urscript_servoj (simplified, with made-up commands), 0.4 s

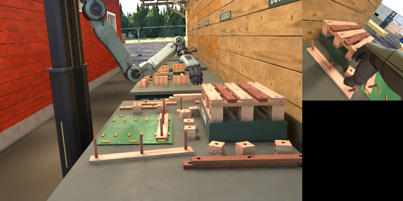R joints -38 23 101 -44 -113 75, 587 219 192, 12 3 -99, 55 -84 5, 80, tips 20 7 149, 27 106 150, 6 106 150, -16 106 146. Torso joints 717. Base. Camera 828 -1412 459, -30 93 -22, 95 29 -5
servoj([-0.6570, 0.4029, 1.7598, -0.7730, -1.9710, 1.3010])
rq_move(78)
set_thumb([0.020, 0.007, 0.149])
set_index([0.027, 0.106, 0.150])
set_middle([0.006, 0.106, 0.150])
set_ring([-0.016, 0.106, 0.146])
set_torso([0.717])
set_base([0.000, 0.000, 0.0000])

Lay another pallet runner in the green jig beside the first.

servoj([-0.6458, 0.5812, 1.3812, -0.7194, -1.9678, 1.5873])
rq_move(76)
set_thumb([0.020, 0.006, 0.149])
